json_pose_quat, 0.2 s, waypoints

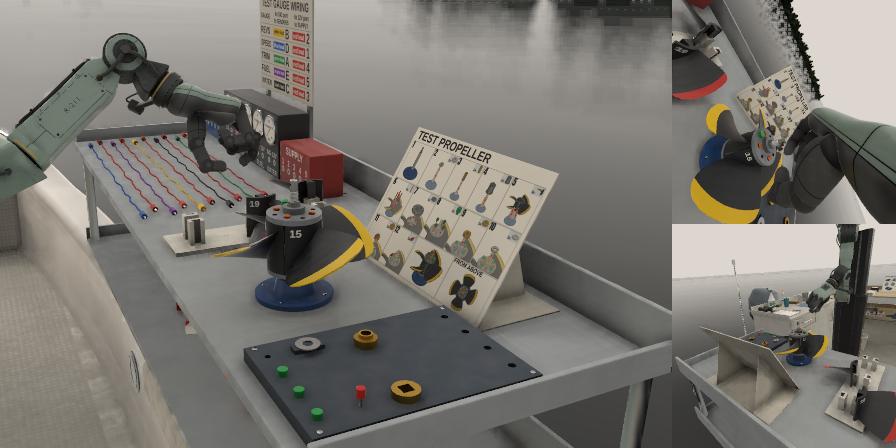R 574 11 1129, 16 -47 -87, 99 3 17, 12, tips 22 35 129, 23 78 131, 8 53 90, -13 48 79. Base. Camera 169 -1185 1466, 43 84 -33, 89 -45 1
{"arm": {"position": [0.574, 0.011, 1.129], "rotation": [0.233, 0.686, 0.680, -0.111], "gripper": 0.012, "thumb": [0.022, 0.035, 0.129], "index": [0.023, 0.078, 0.131], "middle": [0.008, 0.053, 0.090], "ring": [-0.013, 0.048, 0.079]}, "base": [0.000, 0.000, 0.000]}

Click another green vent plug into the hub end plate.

{"arm": {"position": [0.575, 0.008, 1.127], "rotation": [0.231, 0.685, 0.682, -0.110], "index": [0.023, 0.078, 0.130], "ring": [-0.014, 0.048, 0.080]}}
